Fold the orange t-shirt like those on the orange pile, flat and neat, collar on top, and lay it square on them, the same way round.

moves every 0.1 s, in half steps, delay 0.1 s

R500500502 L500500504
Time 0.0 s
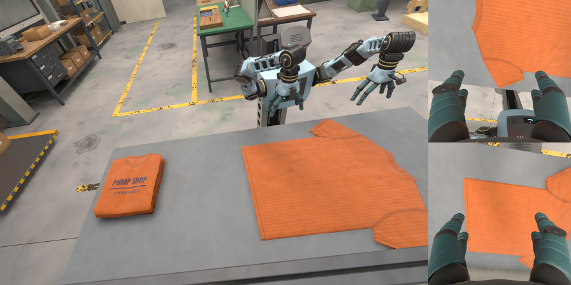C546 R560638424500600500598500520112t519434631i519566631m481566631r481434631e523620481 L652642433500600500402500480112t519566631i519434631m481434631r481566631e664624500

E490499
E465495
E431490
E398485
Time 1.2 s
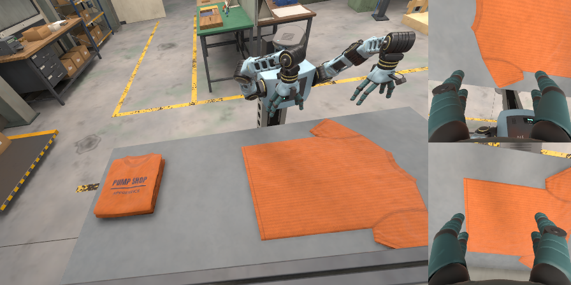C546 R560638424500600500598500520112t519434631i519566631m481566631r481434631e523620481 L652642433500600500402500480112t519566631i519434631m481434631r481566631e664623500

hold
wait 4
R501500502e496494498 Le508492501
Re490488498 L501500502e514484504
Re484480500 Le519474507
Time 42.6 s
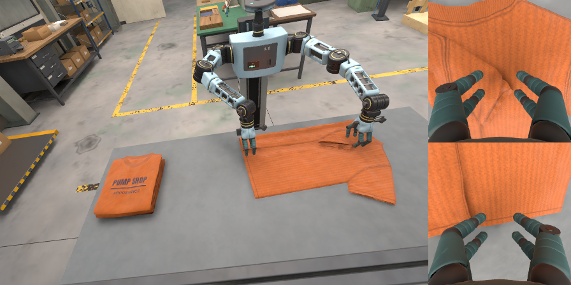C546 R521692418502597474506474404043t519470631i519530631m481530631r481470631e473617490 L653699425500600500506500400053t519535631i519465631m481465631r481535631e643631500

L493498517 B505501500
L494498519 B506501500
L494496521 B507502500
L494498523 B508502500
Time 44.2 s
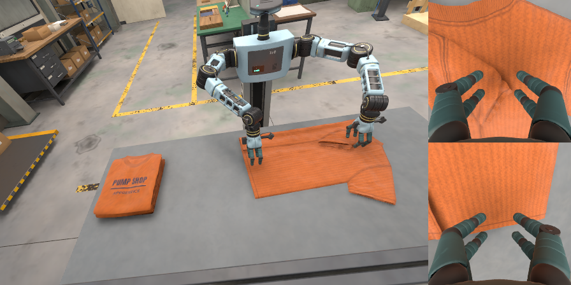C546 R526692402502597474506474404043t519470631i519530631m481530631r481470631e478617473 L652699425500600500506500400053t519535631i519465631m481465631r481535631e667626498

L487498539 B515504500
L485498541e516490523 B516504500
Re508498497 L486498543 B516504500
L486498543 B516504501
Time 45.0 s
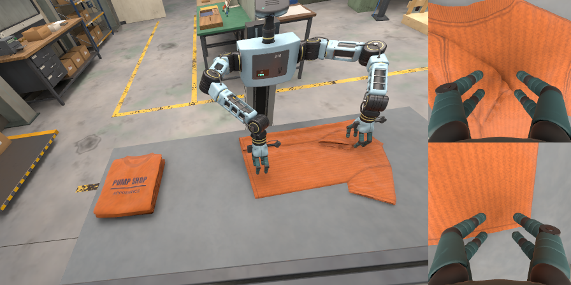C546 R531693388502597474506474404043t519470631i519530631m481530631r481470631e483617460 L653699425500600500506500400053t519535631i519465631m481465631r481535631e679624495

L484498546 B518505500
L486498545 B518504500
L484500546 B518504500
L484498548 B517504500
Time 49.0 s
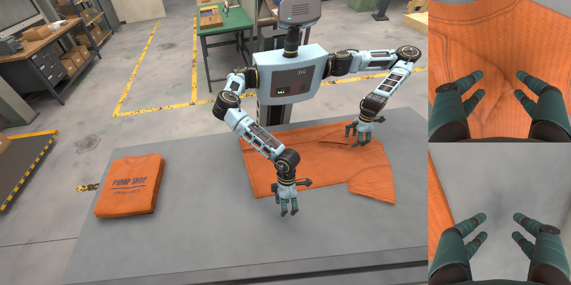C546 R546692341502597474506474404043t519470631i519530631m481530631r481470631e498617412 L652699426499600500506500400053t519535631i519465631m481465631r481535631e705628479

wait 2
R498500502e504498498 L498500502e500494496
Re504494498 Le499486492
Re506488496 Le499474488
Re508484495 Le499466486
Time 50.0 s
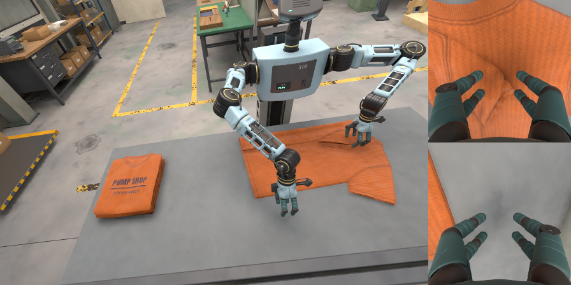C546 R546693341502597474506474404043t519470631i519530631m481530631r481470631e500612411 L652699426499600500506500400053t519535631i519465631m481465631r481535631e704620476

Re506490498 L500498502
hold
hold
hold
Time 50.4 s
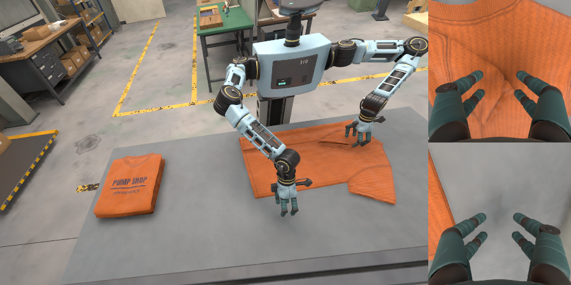C546 R546693341502597474506474404043t519470631i519530631m481530631r481470631e500611411 L652699426499600500506500400053t519535631i519465631m481465631r481535631e704617475

L496498502
L488498503
L478498506
L470500506500498500500
L466502507
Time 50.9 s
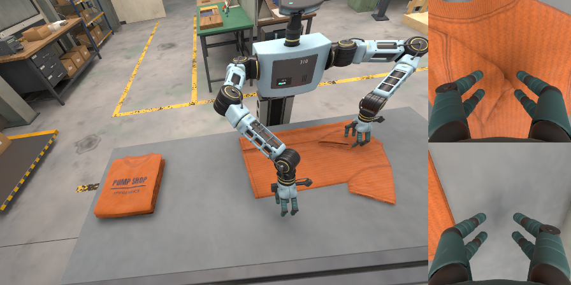C546 R546692341502597474506474404043t519470631i519530631m481530631r481470631e500611411 L650699426499600500506500400053t519535631i519465631m481465631r481535631e704617473

L464506507502498500500
L464510507502498500500
L468514507502498500500
L472518506502498500500
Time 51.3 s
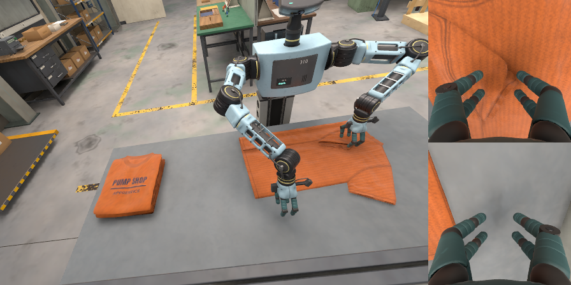C546 R546692341502597474506474404043t519470631i519530631m481530631r481470631e500611411 L645701427500600501508501400053t519535631i519465631m481465631r481535631e703618468

L480520506502498500500
L484522503
L490522503500498500500
L494520502
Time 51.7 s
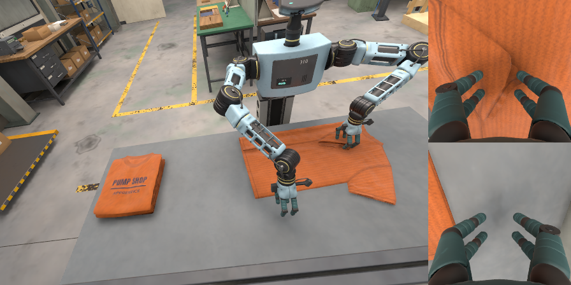C546 R546692341502597474506474404043t519470631i519530631m481530631r481470631e500611411 L641704427500600502509502400053t519535631i519465631m481465631r481535631e701619463

L498512502500498500500
L498506502t500502500i500497500m500498500r500503500
L498502504
L499500506t500504500i500496500m500496500r500504500
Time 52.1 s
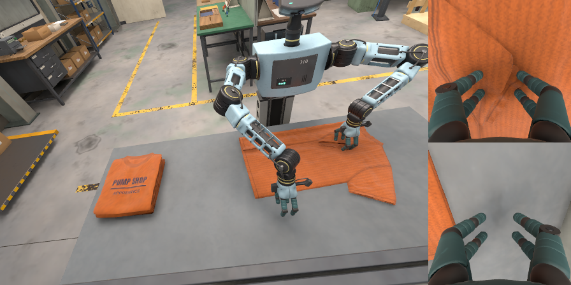C546 R546692341502597474506474404043t519470631i519530631m481530631r481470631e500611411 L641706427500600502510502400055t519536631i519465631m481465631r481536631e701620462

L499500508i500496500m500495500
L499500508t500505500i500494500m500493500r500504500
L499500508t500505500i500494500m500494500
L499500508t500506500i500493500m500493500r500504500
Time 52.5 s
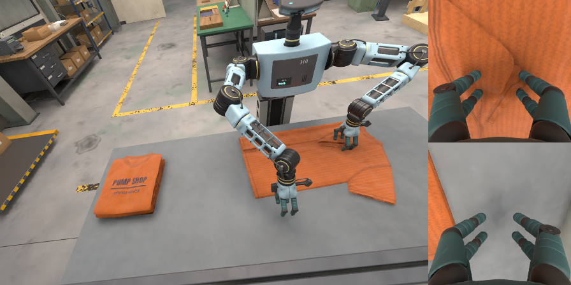C546 R546692341502597474506474404043t519470631i519530631m481530631r481470631e500611411 L641706428500600502510502401064t519540631i519460631m481460631r481539631e701620463

L499498508t500505500i500494500m500494500
L499498508t500505500i500493500m500493500r500505500
L499498508t500501500
L499500508t500501500i500495500m500497500r500505500
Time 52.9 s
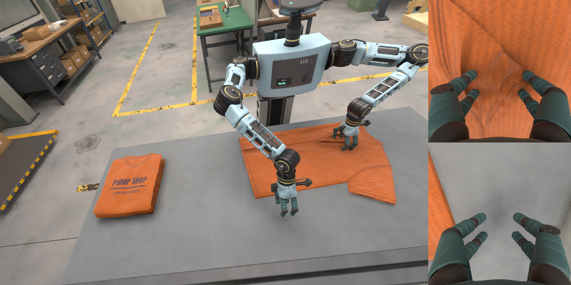C546 R546692341502597474506474404043t519470631i519530631m481530631r481470631e500611411 L641706429500600502510502401075t519546631i519454631m481454631r481542631e701620464

L499500508i500499500m500499500
L499500508t500503500i500499500m500499500r500504500
hold
L499500508t500504500i500497500m500497500r500504500
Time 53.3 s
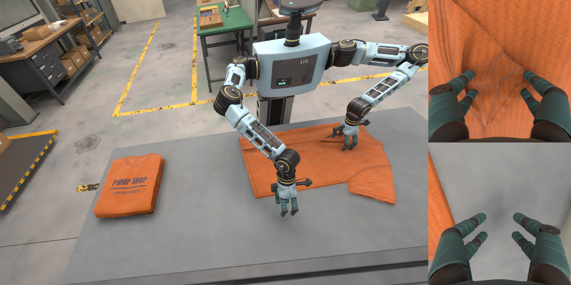C546 R546692341502597474506474404043t519470631i519530631m481530631r481470631e500611411 L641706430500600502510502401081t518548631i519451631m481452631r481547631e702620464

hold
L499498508t500504500i500495500m500494500r500505500
L499498508i500495500
L499500508t500504500i500493500m500493500r500505500
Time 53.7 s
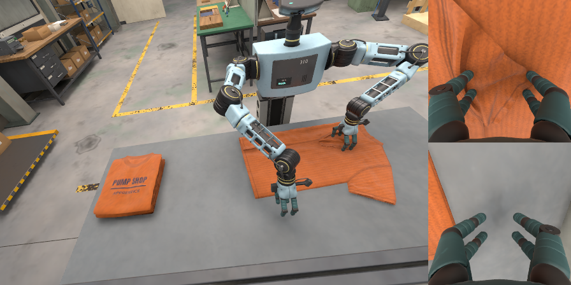C546 R546692341502597474506474404043t519470631i519530631m481530631r481470631e500611411 L641706431500600502510502401088t518552631i519448631m481448631r481551631e702620465

L499500508i500496500m500494499r500503500
L499500508i500499500m500495499
hold
hold
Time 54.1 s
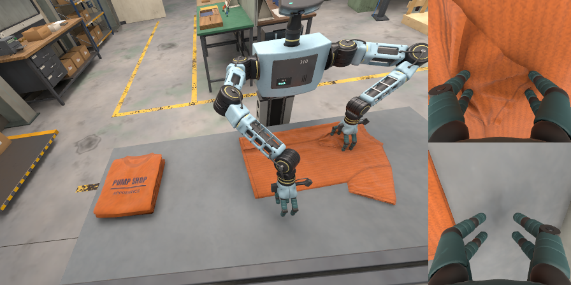C546 R546692341502597474506474404043t519470631i519530631m481530631r481470631e500611411 L641706432500600502510502401095t518555631i519444631m481443631r481555631e702620466

Lm500499500
hold
Lm500501500
hold
hold
Lm500502500
hold
L498500498
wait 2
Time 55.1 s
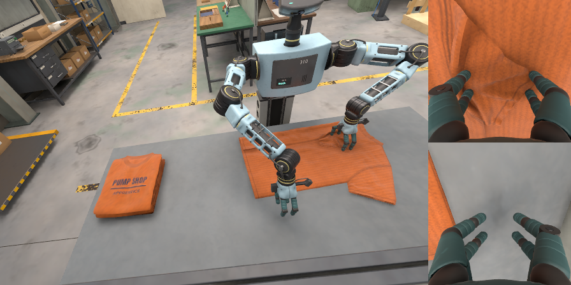C546 R546692341502597474506474404043t519470631i519530631m481530631r481470631e500611411 L641706432500600502510502401094t518555631i519445631m481445631r481555631e702620465

L500500500
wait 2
Lt500499500
L500496502
L500488502
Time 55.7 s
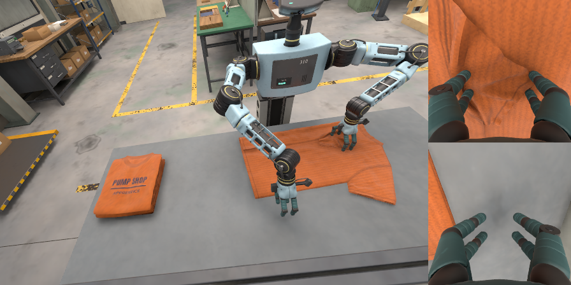C546 R546692341502597474506474404043t519470631i519530631m481530631r481470631e500611411 L641706432500600502510502401094t518555631i519445631m481445631r481555631e702620465

L500478502
L500468500
L502466500
L502468500
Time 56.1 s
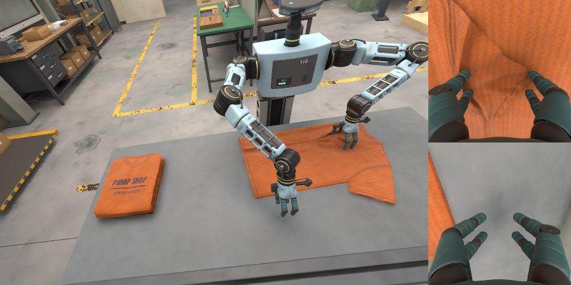C546 R546692341502597474506474404043t519470631i519530631m481530631r481470631e500611411 L641702432500600502510502401093t518555631i519445631m481445631r481555631e702619467

L500474500t500501500
hold
hold
hold
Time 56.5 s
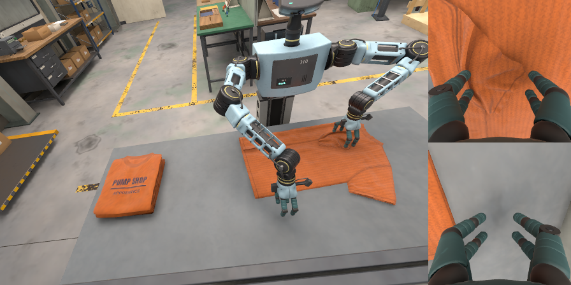C546 R546692341502597474506474404043t519470631i519530631m481530631r481470631e500611411 L641699432500600502510502401094t518555631i519445631m481445631r481555631e703618469

hold
R498500502
Re506498498 Le497490490
Re508494497 L498502502e497484488
Re510488497 Le495476482
Re512486497 Le495472482
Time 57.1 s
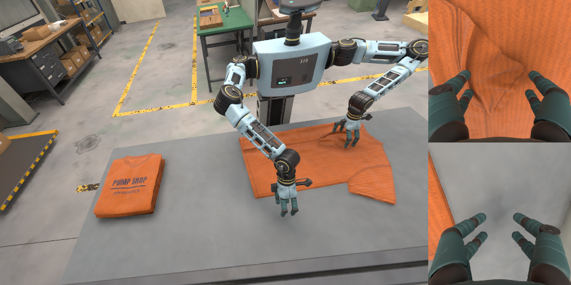C546 R546692341502597474506474404043t519470631i519530631m481530631r481470631e501610411 L641699432500600502510502401094t518555631i519445631m481445631r481555631e702616467

Re514484497 L500500502e492466479
Re516482497 Le492464477
Re514484497 Le492466479
Re516484499 Le492468479
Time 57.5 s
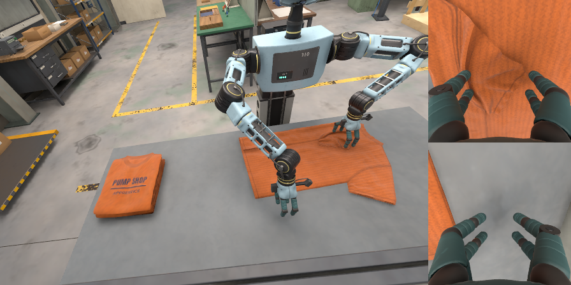C546 R546693341502597474506474404043t519470631i519530631m481530631r481470631e503606410 L641699432500600502510502401094t518555631i519445631m481445631r481555631e701611464

Re516484499 L498496502e490468479
Re516484499 Le492472481
R498498502e512488499 Le493478485
hold
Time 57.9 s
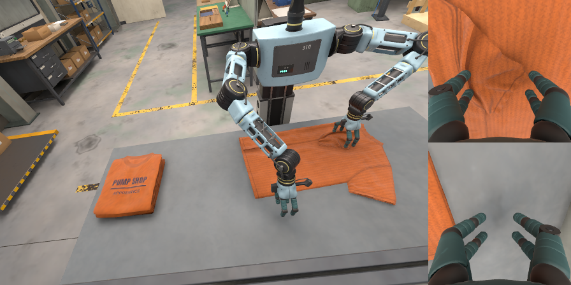C546 R546693341502597474506474404043t519470631i519530631m481530631r481470631e505604410 L641699432500600502510502401094t518555631i519445631m481445631r481555631e700606461

hold
hold
hold
L505496510t500499500i500501500m500502500r500499500
L511496517t500495501i500508501m500509501r500492501
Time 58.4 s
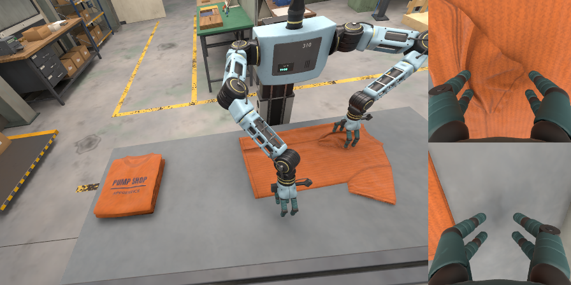C546 R546693341502597474506474404043t519470631i519530631m481530631r481470631e505603410 L641699432500600502510502400094t518555631i519445631m481445631r481555631e700605461

L518496525t500497500i500503500m500503500r500497500
L523496530498500498500t500493501i500510501m500511501r500489501
L527496534t500498500i500501500m500500499r500500499
L527496538t500496500i500507500m500509500r500492500
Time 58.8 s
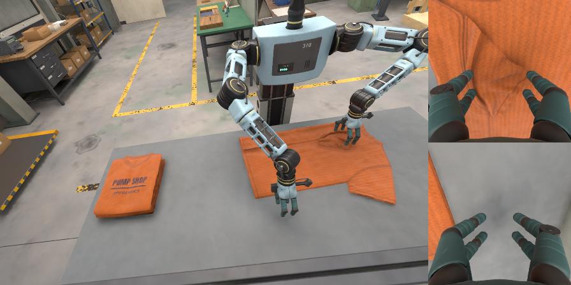C546 R546692341502597474506474404043t519470631i519530631m481530631r481470631e505603410 L644699434500600502510502400085t518551632i519450632m481451631r481550632e702605465

L527494538t500499499i500499499m500498499r500502499
L527494536498500500500t500496500i500506500m500508500r500492500
L525496532t500499500i500499500m500498500r500501500
L520496526i500499500
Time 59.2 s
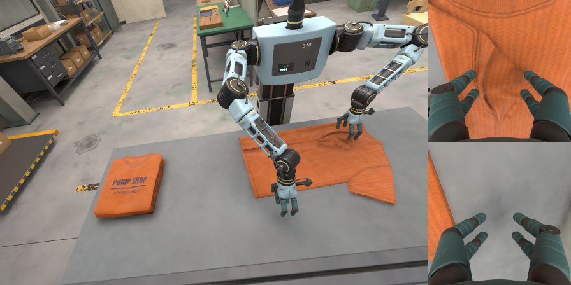C546 R546692341502597474506474404043t519470631i519530631m481530631r481470631e505603410 L649698441500600500510500400076t518547631i519455632m481456631r481544631e704603478

L512498519
L505498510
hold
hold
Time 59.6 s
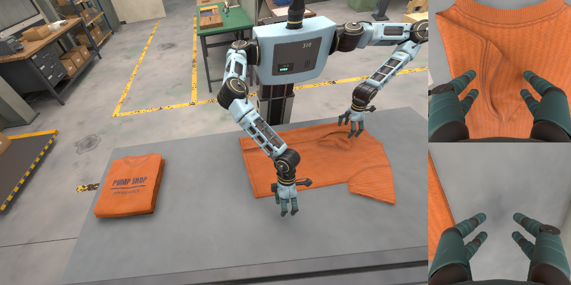C546 R546692341502597474506474404043t519470631i519530631m481530631r481470631e505603410 L651698443500600500510500400077t518547632i519453632m481454631r481546631e704603481

L492500505r500501500
L485500509
L479502514
L475506514
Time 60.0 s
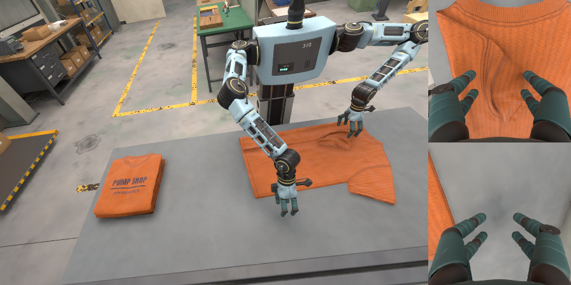C546 R546692341502597474506474404043t519470631i519530631m481530631r481470631e505603410 L650698444500600500510500400077t518547632i519453632m481454631r481547631e704603480

L473510514
L473514514
L477518514
L481520512
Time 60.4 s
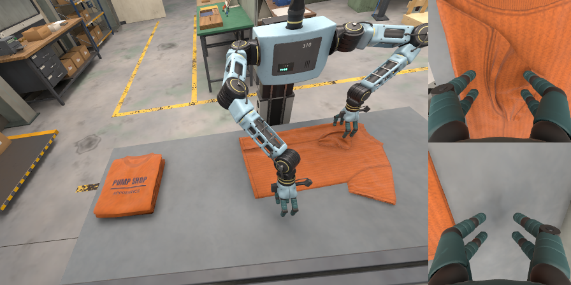C546 R546692341502597474506474404043t519470631i519530631m481530631r481470631e505603410 L646700446500600500510500400077t518547632i519453632m481454631r481547631e704605475

L485524509502500500500e496516476
L489524507e494518480
L492524505
L496522502
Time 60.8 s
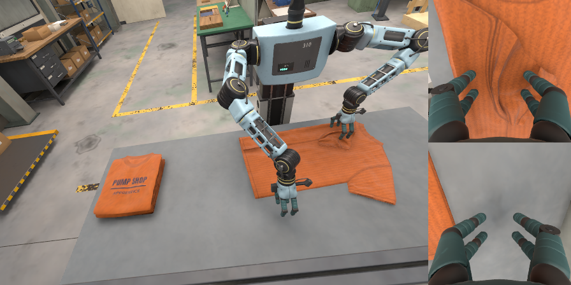C546 R546692341502597474506474404043t519470631i519530631m481530631r481470631e505603410 L644704447500600501510501400077t518547632i519453632m481454631r481547631e703607472

L496514502
Lt500502500i500498500m500497500r500502500
L498502504
L499500506t500505499i500496499m500496500r500505499
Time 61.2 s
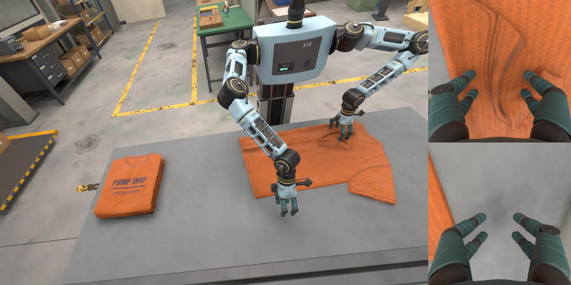C546 R546692341502597474506474404043t519470631i519530631m481530631r481470631e505603410 L644706448500600501510501400079t518548632i519452632m481452631r481548631e702608471

L499500508r500505499
L499500508t500506500i500495500m500495500r500507500
L499500508t500505500m500495500r500506500
L499500508t500506500i500496500m500493500r500507500
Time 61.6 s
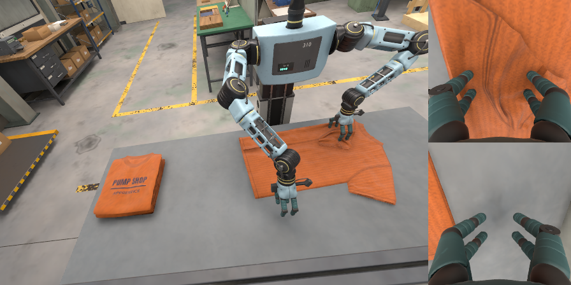C546 R546692341502597474506474404043t519470631i519530631m481530631r481470631e505603410 L644706449500600501510501400090t518554631i519448631m481448631r481554631e702608471

hold
L499500506t500506499i500496500m500493499r500506499
L499500508
L499500508t500505499i500495500m500494499r500506499
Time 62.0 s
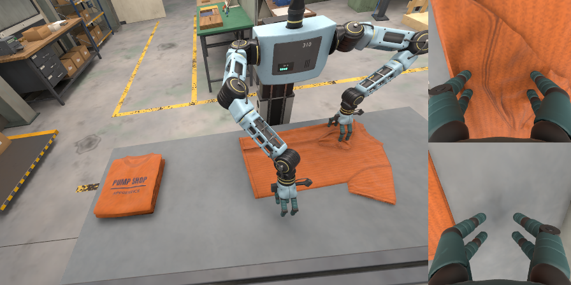C546 R546692341502597474506474404043t519470631i519530631m481530631r481470631e505603410 L644706449500600501510501400098t518559631i519445631m481442631r481559631e702608472

L499500508t500503500i500497500m500498500
L499500508t500504500i500496500m500498500r500505500
L499500508
L499500508t500503500i500495500m500497500r500504500
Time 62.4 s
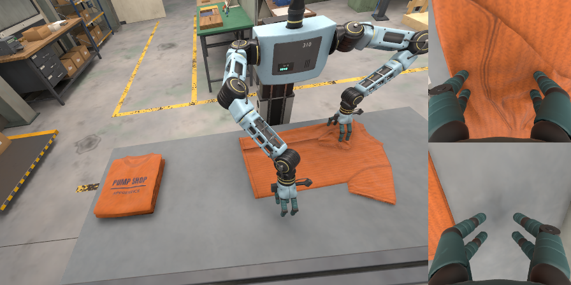C546 R546692341502597474506474404043t519470631i519530631m481530631r481470631e505603410 L644706450500600501510501400108t518564630i519440631m481439631r481565630e703608472

L499500508
Li500496500
L499500506t500500501r500499501
L498498504t500497501i500499500m500500501r500497501
